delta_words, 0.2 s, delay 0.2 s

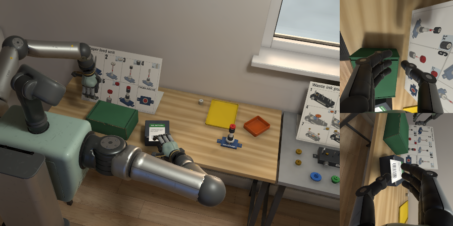R -16 1315 1169, -44 37 82, 0 -91 41, 22, tips 0 -21 145, 23 19 147, 0 19 147, -23 19 146. L -354 1287 1474, 4 99 13, 33 -13 93, 20, tips 0 20 145, 23 -18 147, 0 -18 146, -23 -18 146. Base. Camera 1430, 2 69 72, 100 -2 0

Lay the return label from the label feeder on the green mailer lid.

R left 3 down 23 away 16 tipaway 0t500500500i500500500m500500500r500500500 L right 0 tipaway 0 open 1t500500501i500500500m500500500r500500500 B500500500
